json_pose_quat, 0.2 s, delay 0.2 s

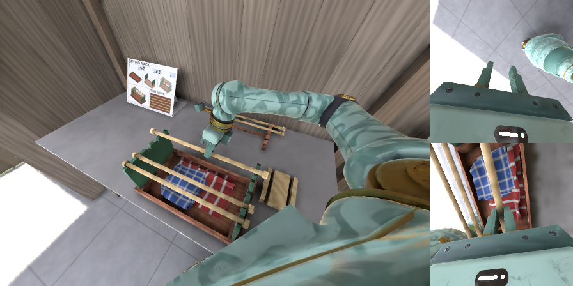R 399 -164 218, 5 29 -96, 58 -79 -21, 13. L 330 506 254, 0 1 -100, -42 -91 0, 36. Base. Head -28 48. Camera 117 -37 610, 59 -31 -74, -47 -88 0
{"right": {"position": [0.399, -0.164, 0.218], "rotation": [0.130, -0.944, -0.295, -0.068], "gripper": 0.013}, "left": {"position": [0.330, 0.506, 0.254], "rotation": [0.003, -0.976, 0.218, 0.003], "gripper": 0.036}, "base": [0.000, 0.000, 0.000], "head": [-0.487, 0.836]}

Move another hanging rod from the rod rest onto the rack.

{"right": {"position": [0.370, -0.113, 0.216], "rotation": [0.158, -0.942, -0.292, -0.056], "gripper": 0.000}}
